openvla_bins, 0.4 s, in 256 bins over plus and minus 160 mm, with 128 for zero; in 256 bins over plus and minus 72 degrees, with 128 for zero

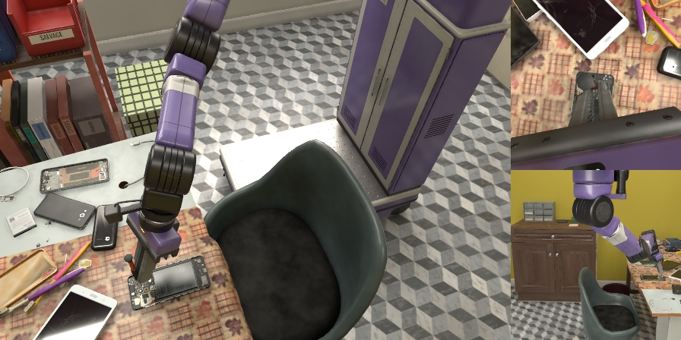R -224 202 822, -32 78 54, -62 -61 50, 10. Camera 826, 1 -63 -78

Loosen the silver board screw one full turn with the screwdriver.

126 126 129 128 110 107 1
